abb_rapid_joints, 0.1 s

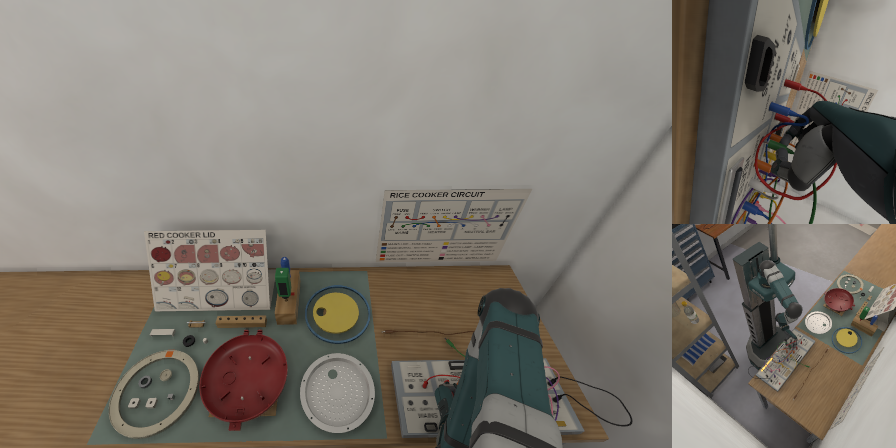R joints 18 91 127 -104 -71, 391 -138 58, 44 -74 -50, 86 51 0, 0, tips 17 35 107, 19 55 110, 7 45 63. Torso joints 839. Base. Camera 23 182 998, 74 8 -66, 10 -99 0
MoveAbsJ [18.4,90.6,126.7,-103.7,-70.6], vmax, fine, tool0;
g_MoveTo 0.0;
Set_thumb [16.7,35.2,106.6];
Set_index [18.5,54.8,109.7];
Set_middle [6.8,44.9,62.9];
Set_torso [838.8];
Set_base [0.0,0.0,0.0];

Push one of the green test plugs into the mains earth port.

MoveAbsJ [18.4,90.8,126.3,-103.4,-70.7], vmax, fine, tool0;
Set_thumb [20.3,55.8,93.4];
Set_index [23.5,33.6,92.8];
Set_middle [6.8,45.0,63.0];
